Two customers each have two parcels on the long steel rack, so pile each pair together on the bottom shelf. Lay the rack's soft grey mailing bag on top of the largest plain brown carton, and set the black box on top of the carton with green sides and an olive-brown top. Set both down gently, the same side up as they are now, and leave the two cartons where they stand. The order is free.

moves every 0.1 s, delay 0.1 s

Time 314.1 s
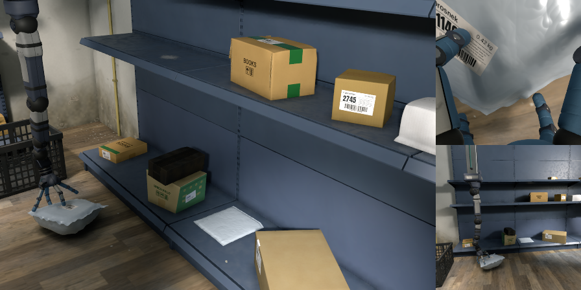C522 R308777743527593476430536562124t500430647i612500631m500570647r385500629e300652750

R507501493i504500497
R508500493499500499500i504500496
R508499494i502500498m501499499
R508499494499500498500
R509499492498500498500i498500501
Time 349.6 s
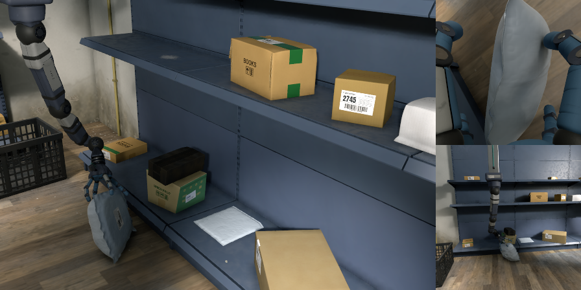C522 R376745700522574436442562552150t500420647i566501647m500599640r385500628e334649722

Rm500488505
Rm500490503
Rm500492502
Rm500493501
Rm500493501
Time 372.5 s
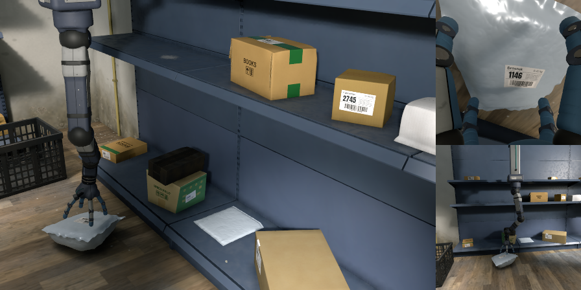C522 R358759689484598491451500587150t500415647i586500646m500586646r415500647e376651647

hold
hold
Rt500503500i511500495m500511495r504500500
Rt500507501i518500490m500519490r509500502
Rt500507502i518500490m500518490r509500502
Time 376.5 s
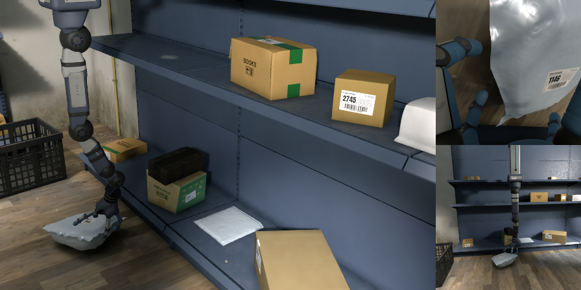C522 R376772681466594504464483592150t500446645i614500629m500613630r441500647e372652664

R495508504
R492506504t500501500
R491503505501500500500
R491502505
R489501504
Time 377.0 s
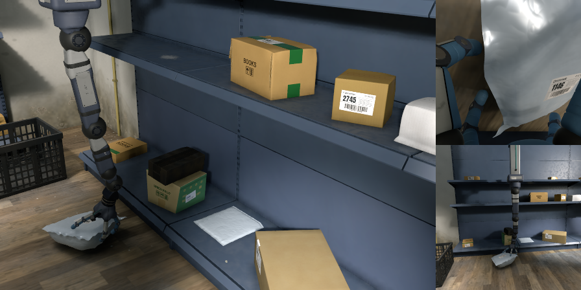C522 R373776683467594504464483592150t500446645i614500629m500613630r441500647e382652669

R490500505
R489500505
R489500505
R490500506
R490500506
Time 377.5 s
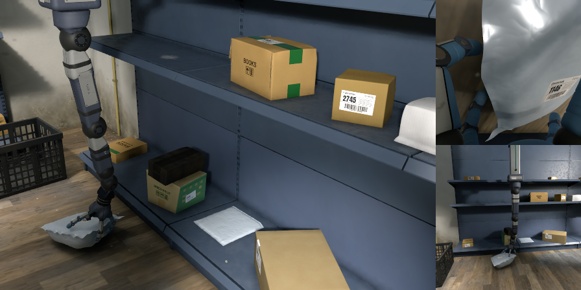C522 R367776685467594504464483592150t500446645i614500629m500613630r441500647e382652671

R489499506
R489499506
R489499505t500502499
R492499505t500504498
Rt500504498
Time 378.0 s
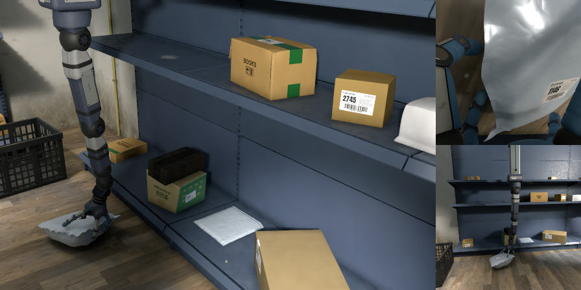C522 R362776688467594504464483592150t500446645i614500629m500613630r441499647e380652672

R498500500
Rt500501500
Rt500500501
Rt500499501
Rt500498501
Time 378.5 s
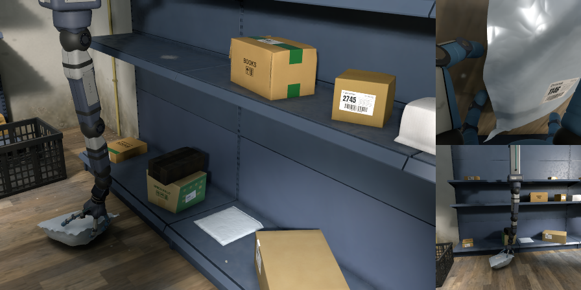C522 R361776688467594505464483592148t500449644i614500629m500613630r441500647e380652672

hold
R499499501t500499501
R496497503
R493495503
R492494504
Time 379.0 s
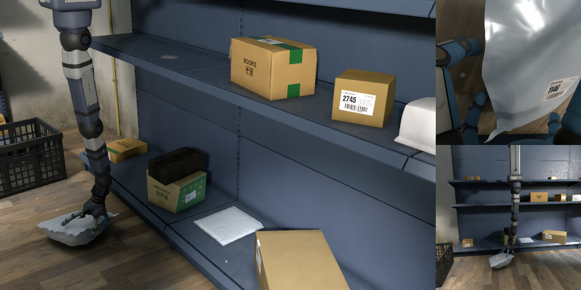C522 R360775689467594505464483592150t500446645i614500629m500613630r441499647e378652670

R492494505
R493494506
R493494505
R492494504
R492494504
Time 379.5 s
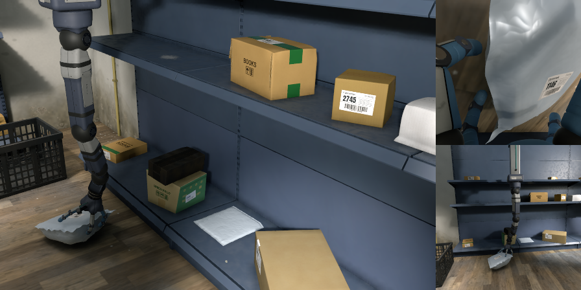C522 R357772691467594504464483592150t500446646i614500629m500613630r441499647e374652663

R493494505
R494495504
hold
hold
hold
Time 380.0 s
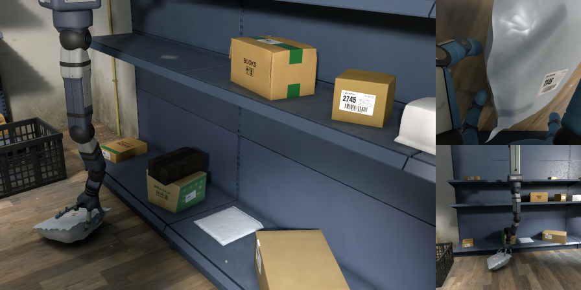C522 R354770693467594504464483592150t500446646i614500629m500613630r441499647e373652659

hold
hold
R499500501
R499500502
hold
hold
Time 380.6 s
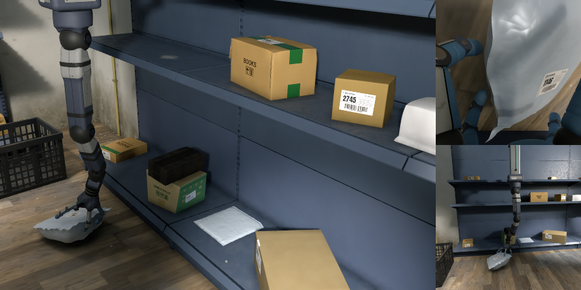C522 R354770693467594505464483592150t500446646i614500629m500613630r441499647e373652660

hold
R495497503
R491494506499500499500
R489493507
R488493508500499499500
R489493507500499499500
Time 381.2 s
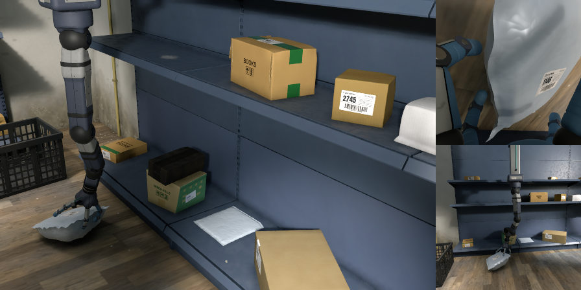C522 R351768695468595504464484592150t500446646i614500629m500613630r441499647e374652658

R489493507499500499500
R489493507499500499500
R489493508500500499500
R489494507500500499500
R490494507
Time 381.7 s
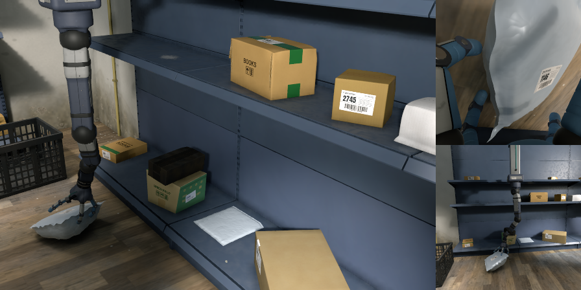C522 R345764699470596503463486592150t500446646i614500629m500613630r441499647e376652658

R494496505
hold
hold
hold
hold
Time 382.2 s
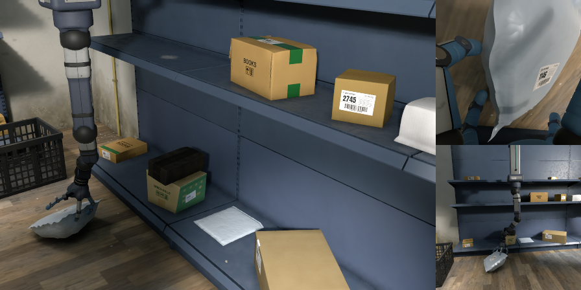C522 R343762700471596502463486592150t500446646i614500629m500613630r441499647e376652659

hold
R493496505498499499500
R487492510
R484491514498500499500
R484492512497500498500
R485491511497499498500
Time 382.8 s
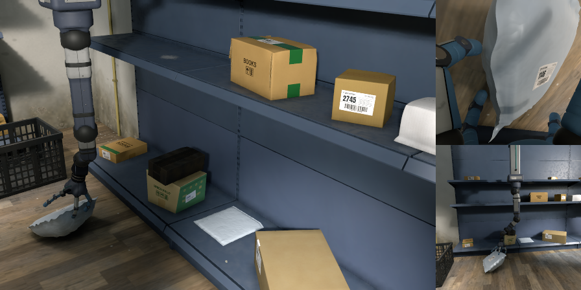C522 R338760704472596500462489592150t500446646i614500629m500613630r440499647e376652662

R485491511498499499500
R485492512498500499500
R486492511497500499500
R491495507
hold
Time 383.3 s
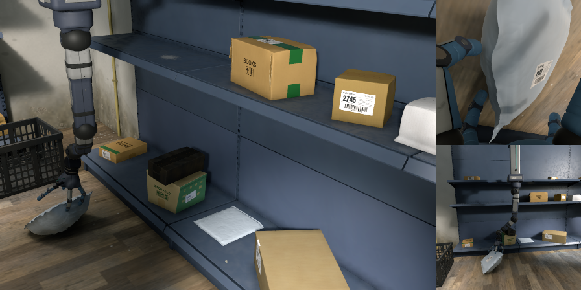C522 R331755709475597495462495592150t500446646i614500629m500613630r440499647e373652670

R500500499
hold
hold
R494497508498500500500
R489494514496500500500
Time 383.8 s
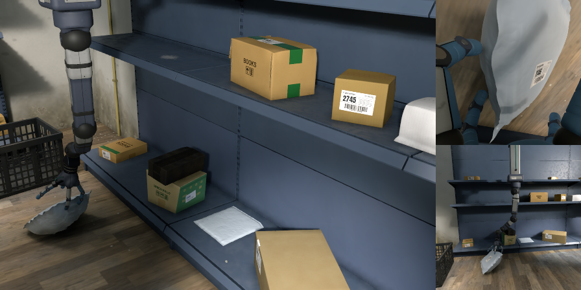C522 R330755710475597494462496592150t500446646i614500629m500613630r440499647e372652670

R487492518496501500500
R487492517496501500500
R488492515496501499500
R488492516496501499500
R488492517495500500500
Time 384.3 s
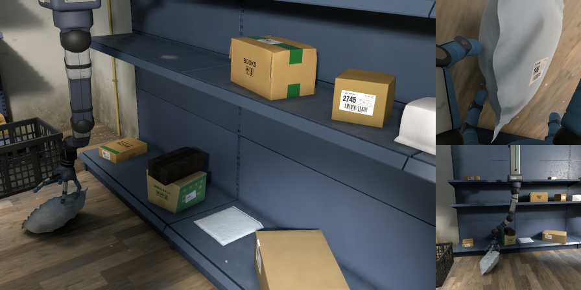C522 R324751717476596488463503593150t500446646i614500629m500613630r440499647e367650682

R488493517495501500500
R487493517496501500500
R488494515496501500500
R492496510
hold
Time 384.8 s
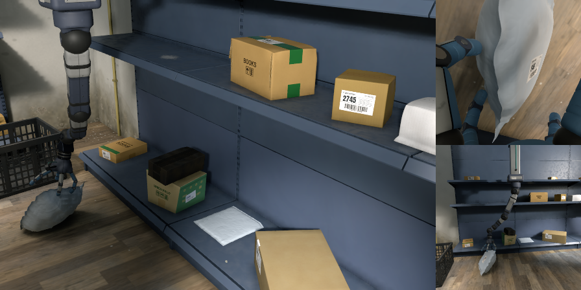C522 R318747725476595480465511593150t500446646i614500629m500613630r441499646e360644699

R500500499500500500500
hold
hold
hold
hold
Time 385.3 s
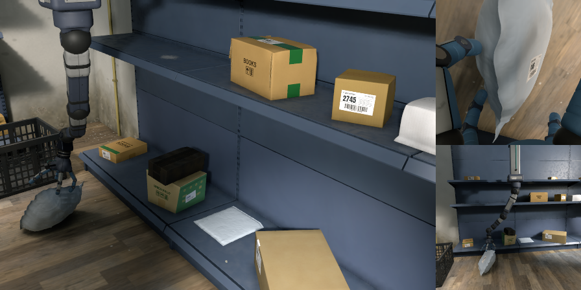C522 R317747726477595479465511593150t500446646i614500629m500613630r441499646e359643700

hold
hold
R500500500 B499501500
R502500499 B499503500
R502500499 B499504500
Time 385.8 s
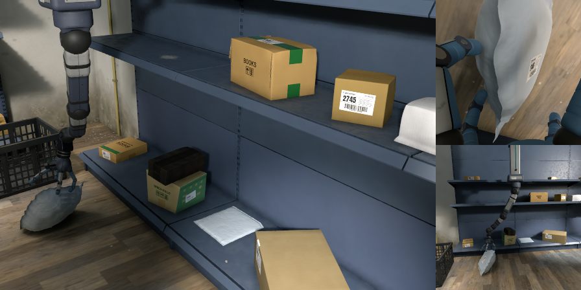C522 R317747726477595480465511593150t500446646i614500629m500613630r441499646e359644700

R503500499 B499504500
R504500498 B498504500
R505501496 B497506500
R504500496 B497507500
R504500497 B497507500
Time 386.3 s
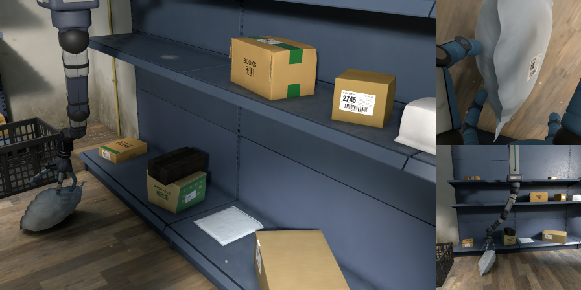C522 R318747726477595479465511593150t500446646i614500629m500613630r441499646e359645699

R507500496 B497508500
R509501494 B497509500
R508501495 B496510500
R508500495 B496510500
R508500494 B495511500
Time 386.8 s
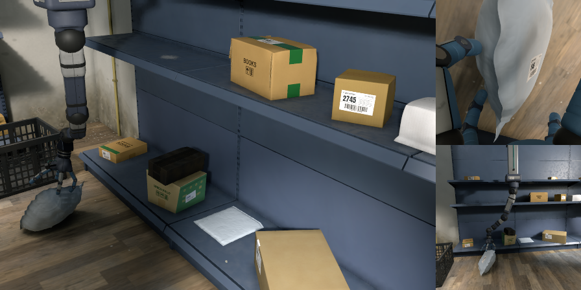C522 R317747727477595480465511593150t500446646i614500629m500613630r441499646e359647697

R510500493 B495512500
R510500493 B495513500
R510500494 B495513500
R511500493 B495513500
R512501491 B495514500
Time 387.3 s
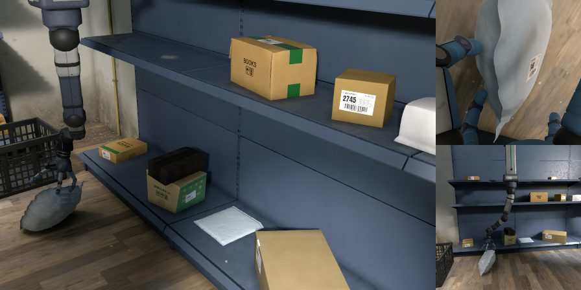C522 R317747727477595480465511593150t500446646i614500629m500613630r441499646e356650694

R512501492 B494514500
R512500493 B494515500
R512500492 B494515500
R513500491 B494515500
R514500491 B494515500
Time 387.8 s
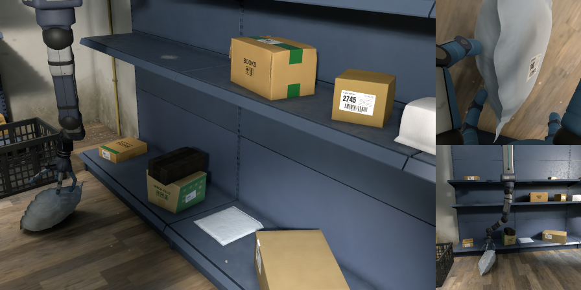C522 R317747727477595480465511593150t500446646i614500629m500613630r441499646e353651692

R514501491 B494516500
R513501491 B493516500
R512500492 B493516500
R513500491 B494516500
R514500491 B494516500
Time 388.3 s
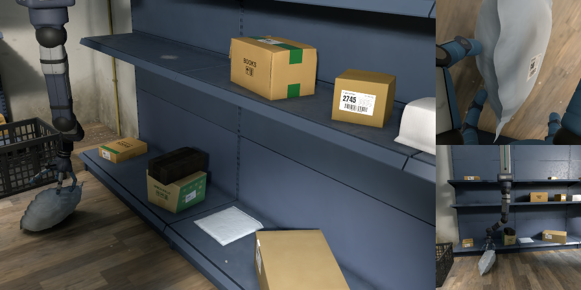C522 R317747727476595480465511593150t500446646i614500629m500613630r441499646e347652689

R514500492 B494515500
R512500491 B494515500
R512500491 B494515500
R513501492 B494515500
R513501493 B494515500
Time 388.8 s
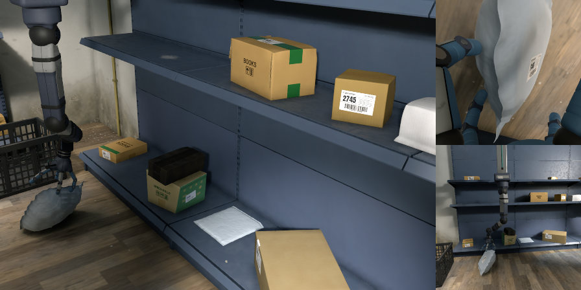C522 R317747726476595479465511593150t500446646i614500629m500613630r441499646e339652687

R512500492 B494515500
R511500492 B494514500
R511500493 B495513499
R511501493 B495513499
R511501493 B495512500
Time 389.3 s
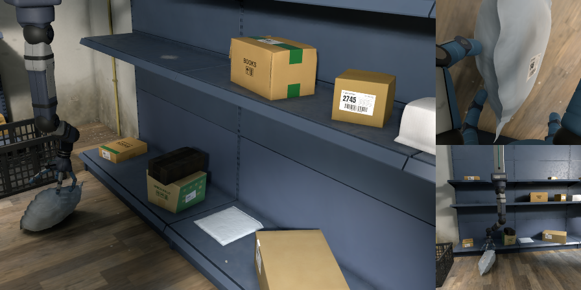C522 R317747727476595480465511593150t500446646i614500629m500613630r441499646e331652687

R510500494 B495512501
R509500493 B496511500
R509500495 B496510500
R509500496 B496510500
R507501495 B496509500
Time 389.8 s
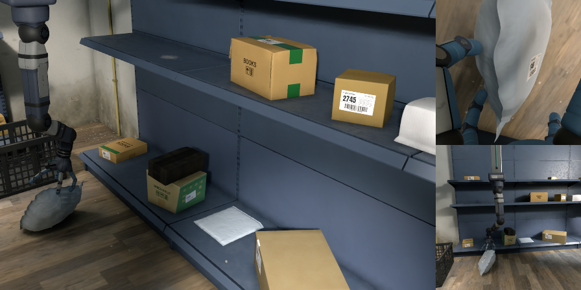C522 R317747727476595480465511593150t500446646i614500629m500613630r441499646e323652687

R506501495 B497508500
R506500496 B497507500
R506500497 B497507500
R504500497 B498506500
R503500497 B498505500
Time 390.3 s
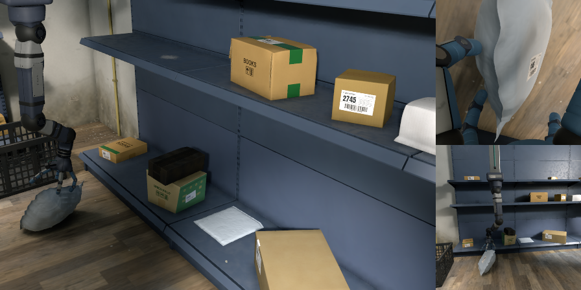C522 R317747727476595480465511593150t500446646i614500629m500613630r441499646e317652688

R503501498 B498504500
R502501499 B499503500
R501500500 B499502500
R501500500
hold
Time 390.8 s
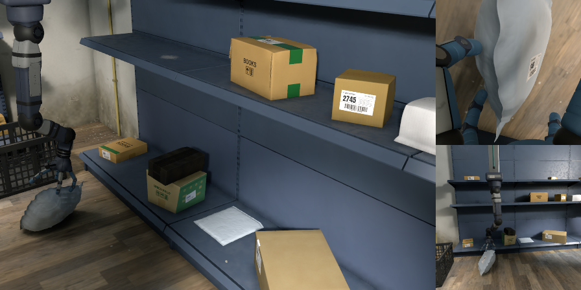C522 R317747727477595480465511593150t500446646i614500629m500613630r441499646e314651689

R499500498 B500501500
R500500499
R500500499 B500502500
R501500499 B500503500
R501501498 B500503500
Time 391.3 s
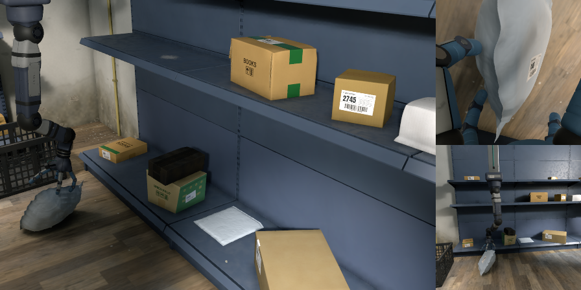C522 R317747726477595480465511593150t500446646i614500629m500613630r441499646e313651688

R501501498 B499504500
R502500497 B499504500
R502500497 B499505500
R503500496 B500506500
R503500496 B500506500
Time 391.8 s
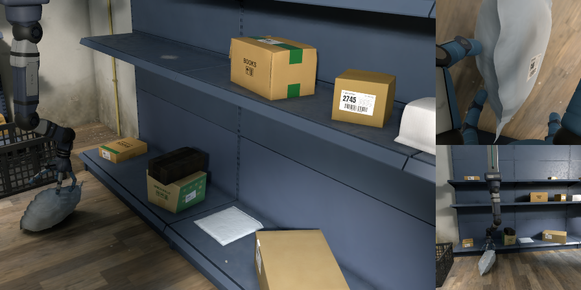C522 R317747726477595480465511593150t500446646i614500629m500613630r441499646e310651689

R503500496 B499507500
R504501495 B499508500
R504501494 B499508500
R505500495 B499508500
R506500493 B499509500
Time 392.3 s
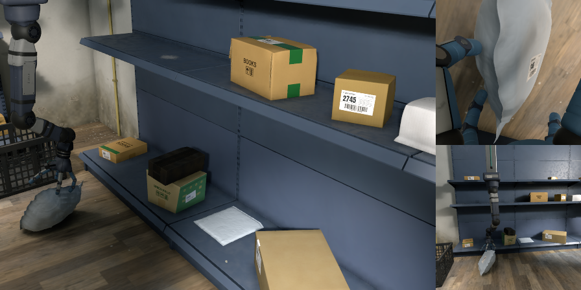C522 R317747727476595480465511593150t500446646i614500629m500613630r441499646e306651691

R505500493 B499510500
R505500493 B498511500
R506500493 B498511500
R506500492 B499511500
R507501492 B499512500
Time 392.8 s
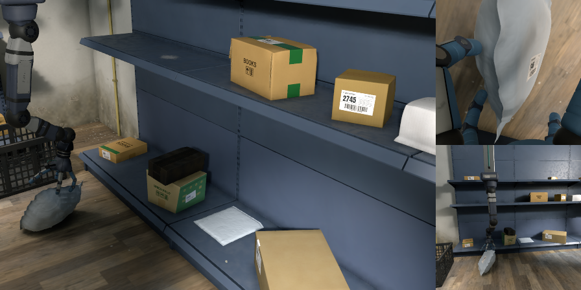C522 R317747727476595480465511593150t500446646i614500629m500613630r441499646e299650695

R508501492 B498512500
R507500492 B498513500
R507500490 B499513500
R508500490 B499514500
R509500490 B498514500
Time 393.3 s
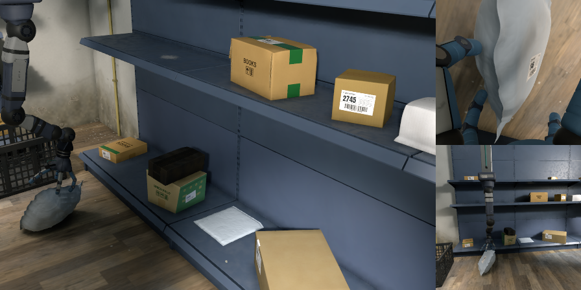C522 R317747727476595480465511593150t500446646i614500629m500613630r441499646e292650700

R508501490 B498514500
R508501489 B498515500
R510500489 B498515500
R509500490 B498515500
R508501489 B498516500
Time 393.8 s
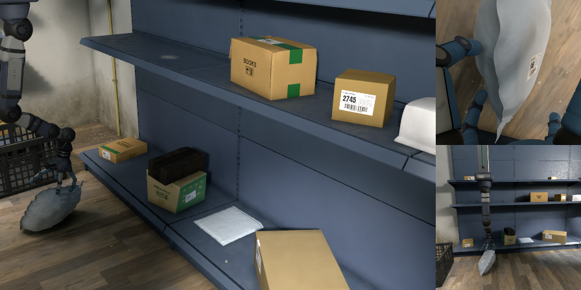C522 R317747727476595480465511593150t500446646i614500629m500613630r441499647e286650708

R509501488 B498516500
R509500489 B498516501
R510500489 B498516501
R510501488 B498517500
R510501488 B498517500
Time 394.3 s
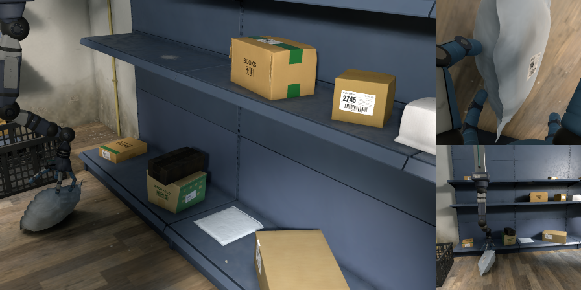C522 R317747727477595480465511593150t500446646i614500629m500613630r441499646e280650718

R510500489 B498517500
R510500488 B498517500
R510501488 B498517500
R510501488 B498517500
R511500488 B498517500
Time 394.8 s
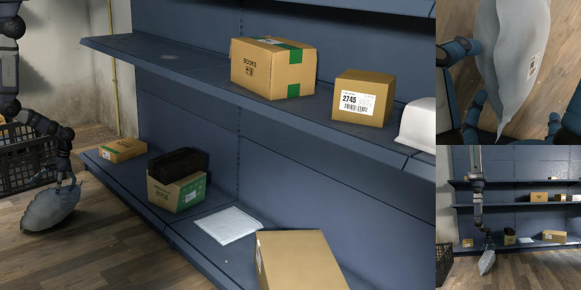C522 R316747728477595480465511593150t500446646i614500629m500613630r441499646e278651729

R510500488 B498517500
R510501488 B498517500
R509501488 B498517500
R510500488 B498518500
R510500488 B498518500
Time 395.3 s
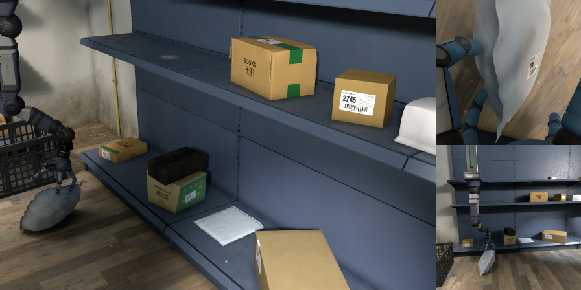C522 R316747728477595480465511593150t500446646i614500629m500613630r441499646e277652740

R510501488 B498517500
R509501488 B498516500
R510500488 B497516500
R509501489 B497516500
R509501489 B498516500
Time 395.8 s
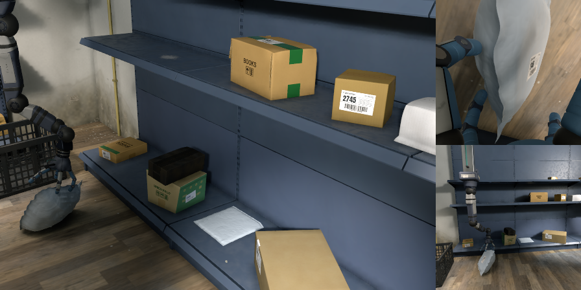C522 R316747728477595480465511593150t500446646i614500629m500613630r441499646e278652749

R509500489 B499516500
R510500489 B498516500
R509501489 B498516500
R507501489 B498515500
R509500490 B498515500
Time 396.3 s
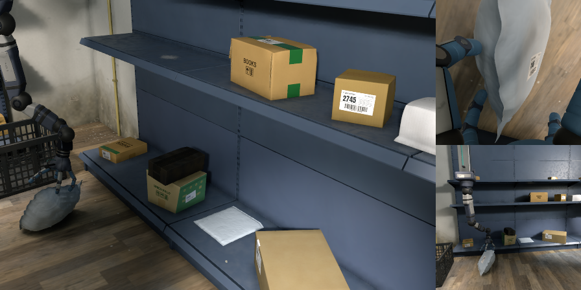C522 R316747728477595480465511593150t500446646i614500629m500613630r441499646e280652755

R509500490 B498515501
R508500491 B498514501
R508500491 B499513500
R508500490 B499513500
R508500491 B498513500
